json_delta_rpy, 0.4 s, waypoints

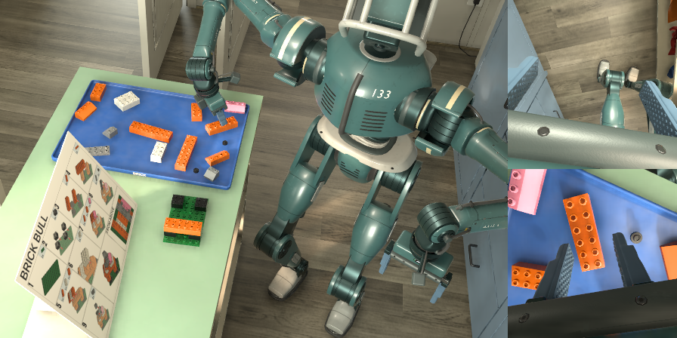R 143 -388 70, -29 15 -95, 48 88 -1, 43. L 440 329 220, 0 0 -100, 0 -100 0, 110. Base. Camera 1268 391 1335, -59 -34 -74, -56 82 8

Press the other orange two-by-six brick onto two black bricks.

{"right": {"position": {"x": -12.5, "y": -3.1, "z": -16.0}, "rotation": {"roll": 0.2, "pitch": 1.0, "yaw": 1.5}}, "left": {"position": {"x": 0.3, "y": -0.1, "z": -0.3}}}
